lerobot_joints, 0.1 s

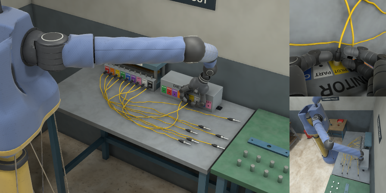R joints 88 61 -119 72 -53 30 19, 769 -597 34, 1 40 -92, 6 91 40, 22, tips 0 -23 158, 15 22 160, -15 21 160. Torso joints 841. Base. Camera -1210 -1219 1414, 76 34 -55, 41 -91 0
{"j1.pos": 87.8, "j2.pos": 60.7, "j3.pos": -118.5, "j4.pos": 71.9, "j5.pos": -53.4, "j6.pos": 30.4, "j7.pos": 19.3, "grip.pos": 15, "thumb_x.pos": 0.0, "thumb_y.pos": -23.2, "thumb_z.pos": 158.2, "index_x.pos": 15.2, "index_y.pos": 22.0, "index_z.pos": 159.8, "middle_x.pos": -15.2, "middle_y.pos": 21.0, "middle_z.pos": 159.6, "t1.pos": 841.1, "forward.pos": 0.0, "left.pos": 0.0, "turn_left.pos": 0.0}

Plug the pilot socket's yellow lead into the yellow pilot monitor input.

{"j1.pos": 88.4, "j2.pos": 60.3, "j3.pos": -119.4, "j4.pos": 71.4, "j5.pos": -54.0, "j6.pos": 31.3, "j7.pos": 19.2, "grip.pos": 25, "thumb_x.pos": 0.0, "thumb_y.pos": -31.4, "thumb_z.pos": 159.3, "index_x.pos": 15.2, "index_y.pos": 26.0, "index_z.pos": 159.8, "middle_x.pos": -15.2, "middle_y.pos": 31.0, "middle_z.pos": 159.6, "t1.pos": 845.8, "forward.pos": -0.1, "left.pos": 0.0, "turn_left.pos": 0.0}
